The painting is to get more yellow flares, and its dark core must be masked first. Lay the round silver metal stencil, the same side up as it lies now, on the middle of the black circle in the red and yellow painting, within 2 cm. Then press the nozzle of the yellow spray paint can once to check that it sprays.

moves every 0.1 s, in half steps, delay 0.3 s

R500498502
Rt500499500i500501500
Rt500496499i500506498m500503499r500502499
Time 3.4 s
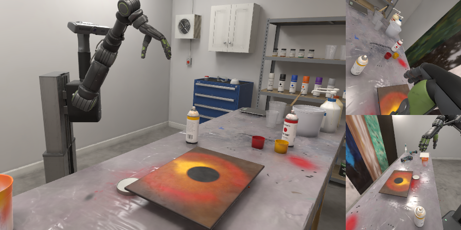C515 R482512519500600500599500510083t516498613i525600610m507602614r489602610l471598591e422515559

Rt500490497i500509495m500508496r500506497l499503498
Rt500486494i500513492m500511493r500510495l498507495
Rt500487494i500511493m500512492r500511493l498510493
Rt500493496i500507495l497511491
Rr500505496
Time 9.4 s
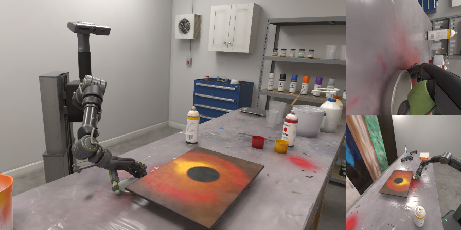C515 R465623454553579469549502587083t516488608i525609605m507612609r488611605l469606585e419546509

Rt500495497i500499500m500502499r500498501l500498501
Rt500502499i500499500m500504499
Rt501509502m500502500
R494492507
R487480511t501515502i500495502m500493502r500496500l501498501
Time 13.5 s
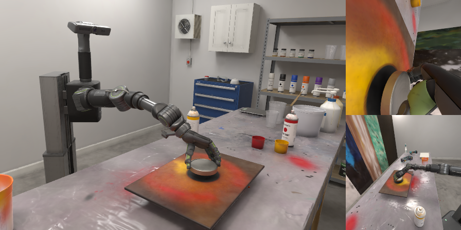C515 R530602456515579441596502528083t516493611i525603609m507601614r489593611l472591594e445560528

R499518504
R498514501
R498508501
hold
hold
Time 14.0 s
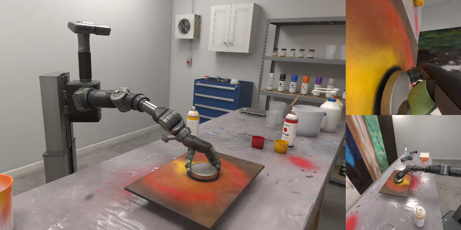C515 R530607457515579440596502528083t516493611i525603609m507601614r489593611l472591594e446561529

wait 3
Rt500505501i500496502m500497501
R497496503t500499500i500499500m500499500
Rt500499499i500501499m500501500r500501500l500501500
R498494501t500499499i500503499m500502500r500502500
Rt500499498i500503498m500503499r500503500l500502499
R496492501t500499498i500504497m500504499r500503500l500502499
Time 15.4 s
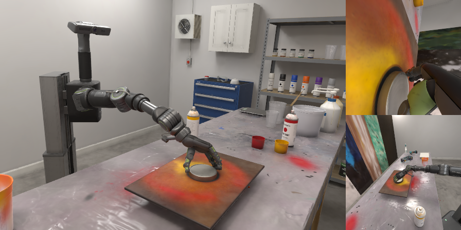C515 R530605457515579440596502528083t516484607i525612604m506612609r489605608l470599590e446560529

R489412567508496500500i500499500r500502498l499503497
R490416588514494502500e493428558
R490428596517492504500e489438553
R492440603524488504500
R492448605528486505500
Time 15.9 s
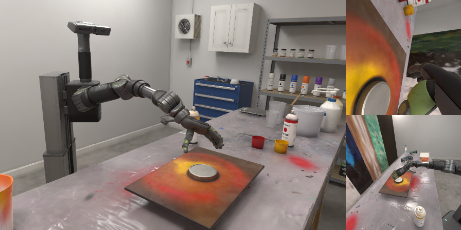C515 R529587468517581445595500530083t516485607i525613601m506616606r488615602l469606584e446545540

R493450608532484506500
R493450608533484506500
R493450608534484504500
R493452608534484504500
R495456610536482505500
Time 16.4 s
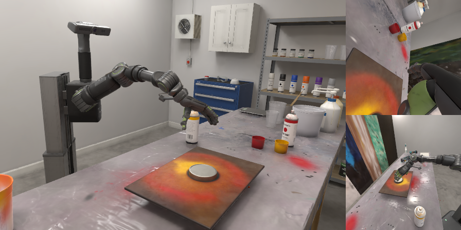C515 R527574494519592466591496541083t516485607i525613601m506616606r488615601l468607584e443534550

R496458613536482505500
R499462611534482504500
R498468613533484506500
R502474616532484506500
R503482616530486505500
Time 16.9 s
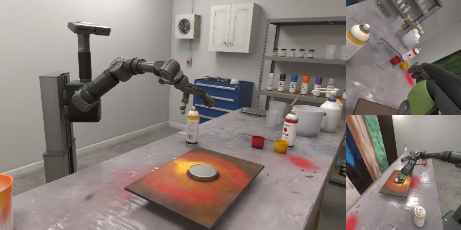C515 R527564520519598496585486551083t516485607i525613601m506616606r488615601l468607584e440530555

R506490615526486503500
R506494613524488502500e493492529
R507500611518492502500
R507506603510496501500
R505516588504498501500
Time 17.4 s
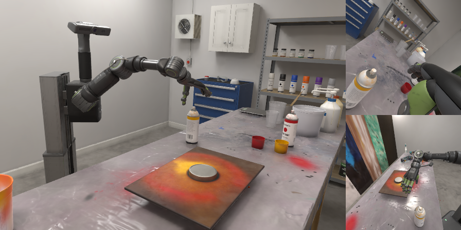C515 R528561549514597521579476556083t516485607i525613601m506616606r488615601l468607584e439528562

R504520567502498500500
R502524540
R499524518
R499516506
hold
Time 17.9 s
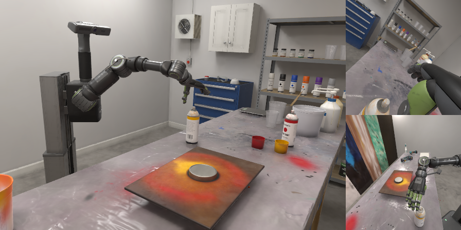C515 R530564568512596526578475557083t516485607i525613601m506616606r488615601l468607584e437528571

hold
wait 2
Rt516510504i501503499m500501500
Rt542533502i502509494m500508497r499503498l499502498
Rt554562488i502510494m499515493r497509494l496503497
Rt538581468i503513489m499519489r495512491l493504496
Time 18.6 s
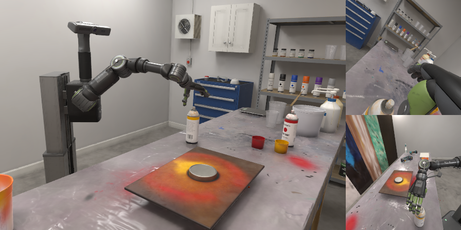C515 R530567568512596526578474557083t517485607i525613601m506616606r488615601l468607584e437528572

Rt501580460i502510490m499515490r494514488l492505494
Rt485552471i501506494r496508492l494504496
Rt481525487i500503497m499505496r498505495
Rt489506500i498496505m499496503r499500499l498502497
Rt491492508i493471521m499469517r500484512l499495504
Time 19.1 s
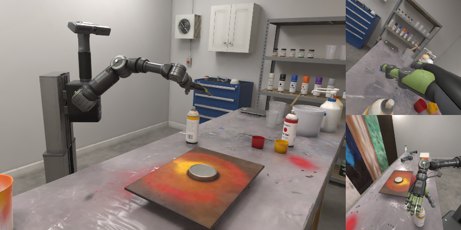C515 R530567568512596526578474557039t573578576i528629589m505637595r483630591l462610581e437528572

Rt487479511i492444525m500428508r503441515l504467514
Rt479469508i495433515m501422478r506420488l511439501
Rt471464499i499452504m502446464r506436465l512442478
Rt478475497i500476498l505465469
Rt486484497i500492498r501494482l504490476
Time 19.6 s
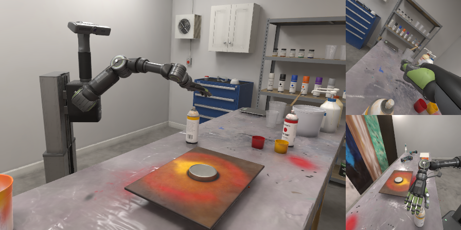C515 R530567568512596526578474557000t550579579i520593612m504586609r483593605l463592591e437528572

Rt494496496i500496499m500498494l503499490
R498500501t498498498m500499496r500500496
R498510501t498499498i501496499l501500498
R498522500500500498500r500500497
R498530501r500500499
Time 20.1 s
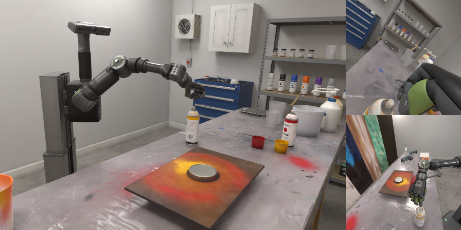C515 R530567568512596526578474557000t524548577i520557611m506550572r488546567l472544559e437528572

R498528501
R498522501i500499500
R498516501i500499500
R498514501
R498514501
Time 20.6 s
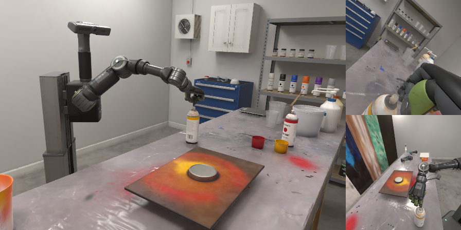C515 R530573568513596526578474557000t522547576i521554610m506550571r488546564l473544558e438529572

R497518503
R499524504i500498499
R501528504
R501532504
Ri500497499
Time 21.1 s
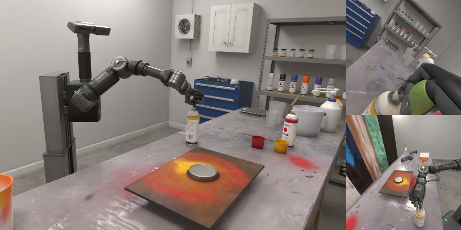C515 R530575568514595527578473556000t522547576i521555610m506550571r488546564l473544558e438529572

hold
Ri501495499
hold
hold
R501508502
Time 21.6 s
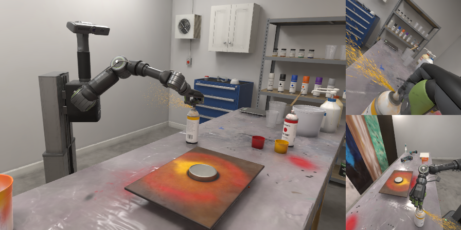C515 R530575568516595527578471556000t522547576i520555611m506550571r488546564l473544558e438530572

R500486502
R498464501
R494446499i500496499
R484426490i500499500
R473420477i500501500
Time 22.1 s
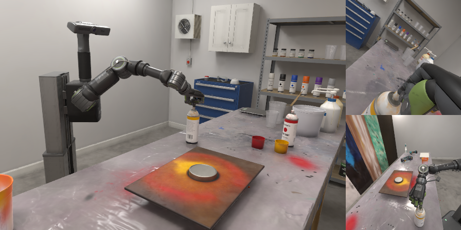C515 R530574568513595527578473557000t522546575i521552610m506550571r488546564l473544558e438529572

R464426464
R459440457
R459458457i500501500
R464470464
R471480474
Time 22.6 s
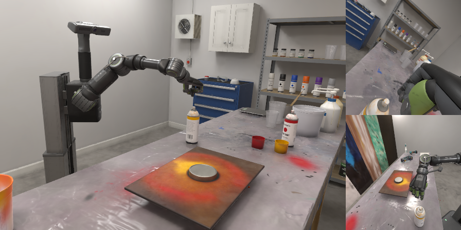C515 R525557563513596526578474557000t522546575i521552610m506550571r488546564l473544558e434524569

R480486482
R488494491
hold
hold
hold
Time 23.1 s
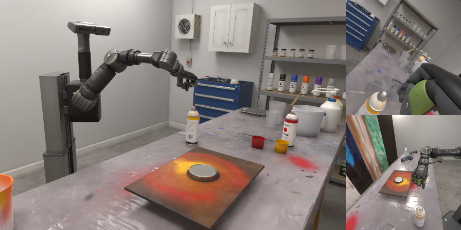C515 R518552555513596526578474557000t522546575i521552610m506550571r488546564l473544558e431521567

hold
hold
R500500502
hold
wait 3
Rt500500506i499508502m500500503
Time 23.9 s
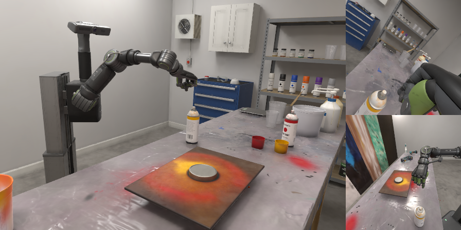C515 R518552555513596526578474557000t522546575i521552610m506550571r488546564l473544558e431522567

Rt498493522i498523504m499503519r500497512l500499505
Rt495472536i500536502m499517536r499506535l500502521
Rt495459531i502539499m501547538r499533546l498521536
Rt496461517i505528497m502542525r500553533l495547530
Rt498473504m500531507r500545513l497550512
Ri503507498m500516500r502526499l501534497
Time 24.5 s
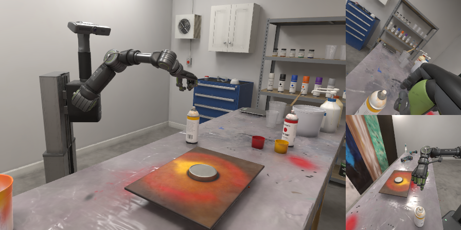C515 R518552555513596526578474557033t518525609i521583613m506566607r487552599l473545580e431522567

Ri501503499m500509499l502512495
Rr501506498l502505497
Rl501503498
hold
hold
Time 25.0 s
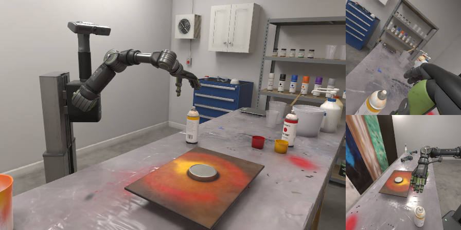C515 R518552555513596526578474557083t516498614i525600610m507601615r489598611l471595592e431522567

hold
hold
hold
hold
hold
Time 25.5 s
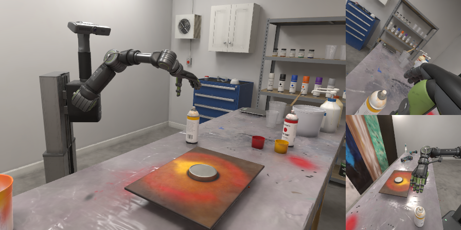C515 R518552555513596526578474557083t516498613i525600610m507602614r488602610l471597591e431522567

hold
hold
hold
hold
hold
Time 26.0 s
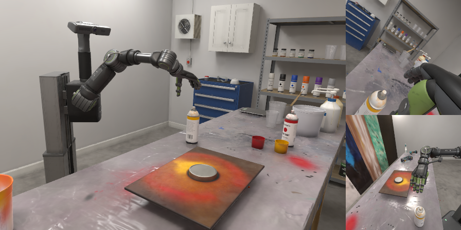C515 R518552555513596526578474557083t516498613i525600610m507602614r488602610l471597591e431522567

done
